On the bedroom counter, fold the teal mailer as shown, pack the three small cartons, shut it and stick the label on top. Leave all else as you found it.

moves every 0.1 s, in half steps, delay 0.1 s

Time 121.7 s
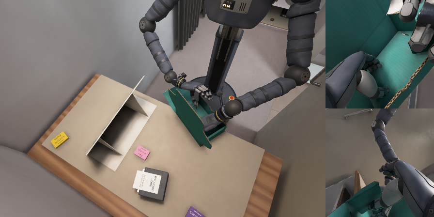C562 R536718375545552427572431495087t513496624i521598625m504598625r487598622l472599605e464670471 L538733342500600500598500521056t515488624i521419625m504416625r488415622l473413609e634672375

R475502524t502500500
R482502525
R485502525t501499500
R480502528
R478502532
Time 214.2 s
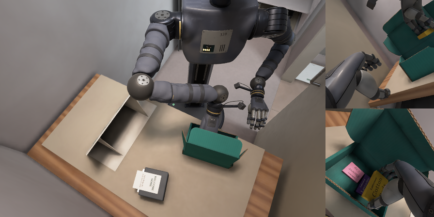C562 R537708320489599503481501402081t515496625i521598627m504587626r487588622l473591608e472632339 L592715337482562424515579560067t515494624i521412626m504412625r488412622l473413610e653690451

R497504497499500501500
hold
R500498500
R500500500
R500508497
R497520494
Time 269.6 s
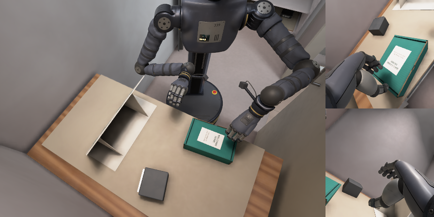C562 R504696357470547417484412456073t515502625i521591625m504591626r487591622l473592608e452722438 L564694323504600503578495563041t515481625i521425625m504425625r488424622l472422609e643669379

hold
R501498501
R500498503
hold
hold
hold
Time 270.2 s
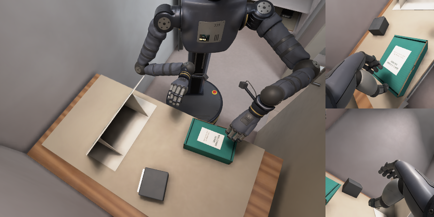C562 R504696358470547417484412456073t515502625i521591625m504591626r487591622l473592608e452722438 L564694323504600503578495563041t515481625i521425625m504425625r488424622l472422609e643669379

hold
hold
hold
hold
hold
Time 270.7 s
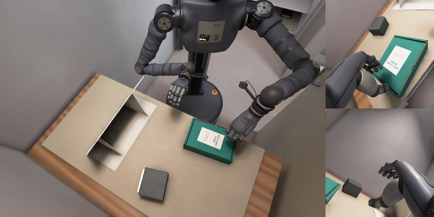C562 R504696358470547417484412456073t515502625i521591625m504591626r487591622l473592608e452722438 L564694323504600503578495563041t515481625i521425625m504425625r488424622l472422609e643669379

done
